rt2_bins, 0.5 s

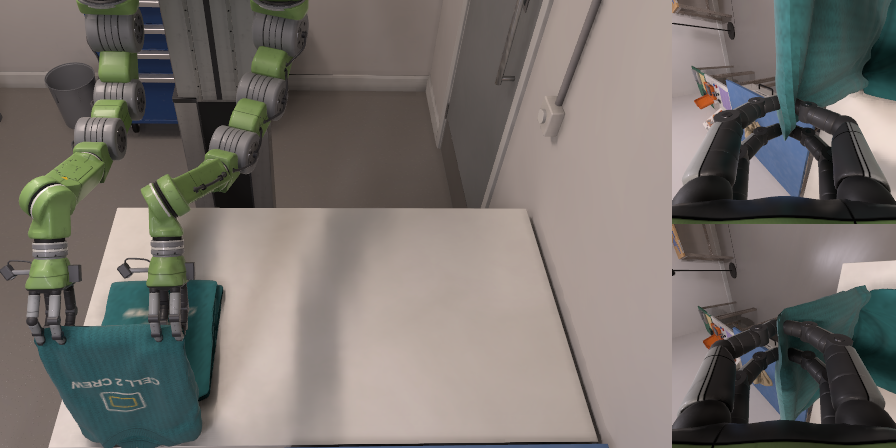R 818 -207 326, 71 1 -71, -71 -1 -71, 0, tips 19 -10 144, 18 5 142, -18 8 143, -18 -10 144. L 815 6 327, 71 1 -71, -71 -1 -71, 2, tips 17 10 144, 18 -9 144, -18 -7 143, -18 9 144. Base. Camera 1429 271 1336, -66 4 -75, 3 100 3

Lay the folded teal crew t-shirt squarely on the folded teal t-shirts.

0 99 127 102 128 134 129 255 128 128 128 128 128 128 128 128 128 128 128 128 98 127 102 127 134 129 255 128 128 128 128 128 128 128 128 128 128 128 128 128 128 128
